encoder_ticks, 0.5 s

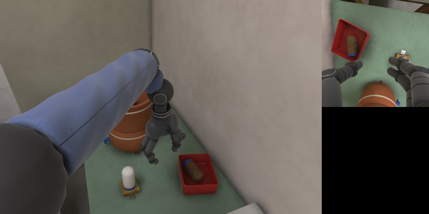R joints 137 42 -123 113 -72 27 -28, 708 -248 189, 9 5 -99, -99 -8 -9, 62, tips 0 -43 176, 15 42 178, -15 42 178. Torso joints 378. Base. Camera 477 -759 761, 32 76 -56, 92 -38 1
3610,2526,646,3337,1224,2360,1735,62,0,-43,176,15,42,178,-15,42,178,378,0,0,2048

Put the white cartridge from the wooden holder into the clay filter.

3659,2556,695,3529,1227,2324,1950,63,0,-43,176,15,42,178,-15,42,178,379,0,0,2048
